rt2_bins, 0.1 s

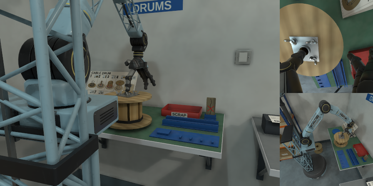R 750 10 1026, -6 3 -100, 91 -41 -7, 133, tips 0 -78 176, 30 124 157, 0 78 179, -30 125 157. Base. Camera -392 -371 1231, 93 30 -20, 30 -95 -1

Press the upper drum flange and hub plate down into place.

0 128 128 123 128 128 128 27 128 128 128 128 128 128 128 128 128 128 128 128 128 128 128
